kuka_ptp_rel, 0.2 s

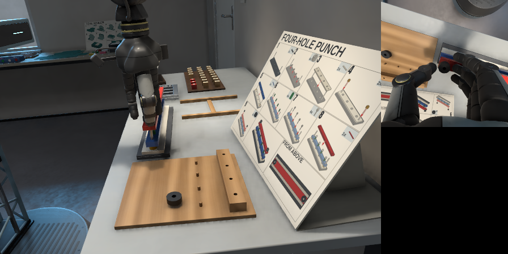R joints 22 41 8 116 -13 24 -112, 622 -154 120, 0 0 -100, -31 95 0, 37, tips 0 -31 176, 30 28 178, 0 29 178, -30 29 178. Torso joints 590. Base. Camera 768 -801 360, -7 91 -40, 100 4 -8

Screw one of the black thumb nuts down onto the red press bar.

PTP_REL {A1 1.54, A2 0.15, A3 1.79, A4 0.33, A5 -3.37, A6 -0.50, A7 -5.74}
